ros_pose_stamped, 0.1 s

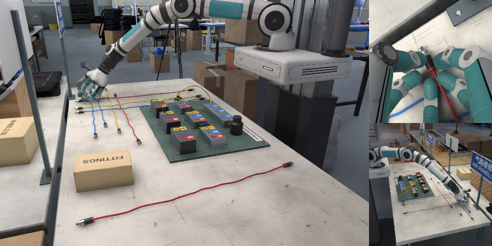R 763 -435 22, 64 4 -77, -76 -4 -64, 21, tips 0 -22 145, 18 -6 144, 10 13 143, -10 14 144, -18 -6 144. Base. Camera 755 945 437, -31 -87 -39, -94 34 0
pose: {position: {x: 0.7630, y: -0.4348, z: 0.0217}, orientation: {x: -0.683, y: 0.645, z: -0.234, w: 0.250}}
gripper: {position: 0.0206}
thumb: {thumb_x: 0.0000, thumb_y: -0.0216, thumb_z: 0.1446}
index: {index_x: 0.0184, index_y: -0.0059, index_z: 0.1440}
middle: {middle_x: 0.0095, middle_y: 0.0135, middle_z: 0.1430}
ring: {ring_x: -0.0096, ring_y: 0.0137, ring_z: 0.1436}
little: {little_x: -0.0183, little_y: -0.0058, little_z: 0.1441}
base: {forward: 0.0000, left: 0.0000, turn_left: 0.000}

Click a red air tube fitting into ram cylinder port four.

pose: {position: {x: 0.7599, y: -0.4351, z: 0.0193}, orientation: {x: -0.683, y: 0.645, z: -0.234, w: 0.250}}
gripper: {position: 0.0148}
thumb: {thumb_x: 0.0000, thumb_y: -0.0146, thumb_z: 0.1466}
index: {index_x: 0.0134, index_y: -0.0039, index_z: 0.1470}
middle: {middle_x: 0.0086, middle_y: 0.0115, middle_z: 0.1470}
ring: {ring_x: -0.0076, ring_y: 0.0107, ring_z: 0.1465}
little: {little_x: -0.0133, little_y: -0.0048, little_z: 0.1471}
base: {forward: -0.0001, left: 0.0001, turn_left: 0.000}
